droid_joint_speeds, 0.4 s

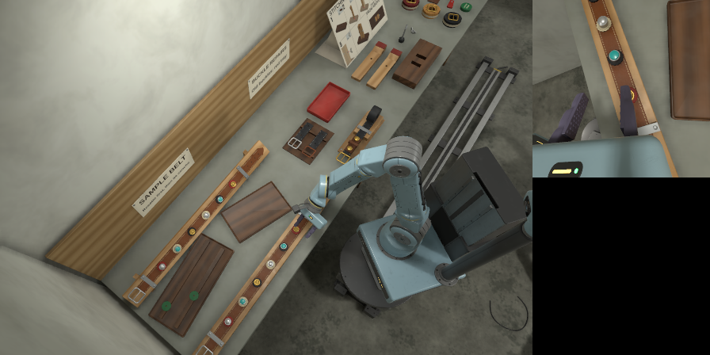R joints 55 16 20 137 77 41 28, 448 -136 91, 67 32 -67, 44 -90 1, 50. Torso joints 447. Base. Camera 639 283 1419, -9 -44 -89, -96 29 -5

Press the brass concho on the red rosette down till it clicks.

[-0.01, -0.34, -0.06, -0.19, -0.64, 0.24, 0.72, 0.00, 0.000, 0.000, 0.000, 0.000]
